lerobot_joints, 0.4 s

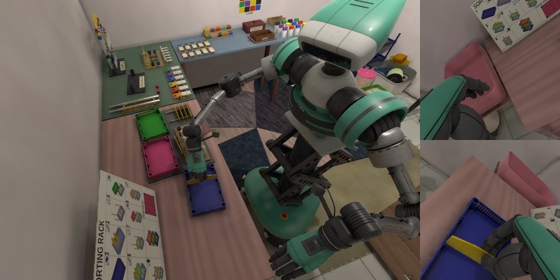R joints 67 25 -69 71 91 -58 -50, 557 -9 69, 3 6 -100, 15 99 6, 0, tips 15 39 124, 24 53 125, 7 53 125, -10 44 56, -22 42 51. L joints -5 57 34 123 62 -85 12, 426 418 236, 0 -1 -100, -100 1 0, 96, tips 15 12 123, 21 -106 124, 4 -106 125, -13 -107 122, -28 -104 102. Torso joints 246. Base. Camera 668 486 907, -20 -62 -76, -94 35 -4
{"right_j1.pos": 66.9, "right_j2.pos": 25.4, "right_j3.pos": -68.9, "right_j4.pos": 71.2, "right_j5.pos": 91.1, "right_j6.pos": -57.7, "right_j7.pos": -49.7, "right_grip.pos": 0, "right_thumb_x.pos": 14.9, "right_thumb_y.pos": 39.1, "right_thumb_z.pos": 124.1, "right_index_x.pos": 23.9, "right_index_y.pos": 52.6, "right_index_z.pos": 125.2, "right_middle_x.pos": 6.7, "right_middle_y.pos": 53.1, "right_middle_z.pos": 125.1, "right_ring_x.pos": -9.7, "right_ring_y.pos": 43.5, "right_ring_z.pos": 55.6, "right_little_x.pos": -22.0, "right_little_y.pos": 41.8, "right_little_z.pos": 51.2, "left_j1.pos": -5.3, "left_j2.pos": 57.3, "left_j3.pos": 33.9, "left_j4.pos": 122.7, "left_j5.pos": 62.3, "left_j6.pos": -85.3, "left_j7.pos": 11.6, "left_grip.pos": 100, "left_thumb_x.pos": 15.0, "left_thumb_y.pos": 12.0, "left_thumb_z.pos": 123.1, "left_index_x.pos": 21.1, "left_index_y.pos": -105.7, "left_index_z.pos": 124.2, "left_middle_x.pos": 4.0, "left_middle_y.pos": -106.2, "left_middle_z.pos": 125.3, "left_ring_x.pos": -12.5, "left_ring_y.pos": -106.9, "left_ring_z.pos": 121.5, "left_little_x.pos": -28.1, "left_little_y.pos": -104.4, "left_little_z.pos": 102.2, "t1.pos": 246.3, "forward.pos": 0.0, "left.pos": 0.0, "turn_left.pos": 0.0}

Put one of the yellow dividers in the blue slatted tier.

{"right_j1.pos": 66.2, "right_j2.pos": 25.1, "right_j3.pos": -69.0, "right_j4.pos": 70.6, "right_j5.pos": 90.9, "right_j6.pos": -57.2, "right_j7.pos": -50.4, "right_grip.pos": 0, "right_thumb_x.pos": 15.9, "right_thumb_y.pos": 48.7, "right_thumb_z.pos": 121.3, "right_index_x.pos": 22.3, "right_index_y.pos": 48.2, "right_index_z.pos": 124.0, "right_middle_x.pos": 5.8, "right_middle_y.pos": 49.3, "right_middle_z.pos": 123.0, "right_ring_x.pos": -9.8, "right_ring_y.pos": 43.7, "right_ring_z.pos": 55.4, "right_little_x.pos": -21.4, "right_little_y.pos": 41.0, "right_little_z.pos": 52.0, "left_j1.pos": -5.3, "left_j2.pos": 57.3, "left_j3.pos": 33.9, "left_j4.pos": 122.7, "left_j5.pos": 62.3, "left_j6.pos": -85.3, "left_j7.pos": 11.5, "left_grip.pos": 100, "left_thumb_x.pos": 15.0, "left_thumb_y.pos": 12.0, "left_thumb_z.pos": 123.1, "left_index_x.pos": 21.1, "left_index_y.pos": -105.7, "left_index_z.pos": 124.2, "left_middle_x.pos": 4.0, "left_middle_y.pos": -106.2, "left_middle_z.pos": 125.3, "left_ring_x.pos": -12.5, "left_ring_y.pos": -106.9, "left_ring_z.pos": 121.5, "left_little_x.pos": -28.1, "left_little_y.pos": -104.4, "left_little_z.pos": 102.2, "t1.pos": 246.3, "forward.pos": 0.1, "left.pos": 0.2, "turn_left.pos": 0.0}
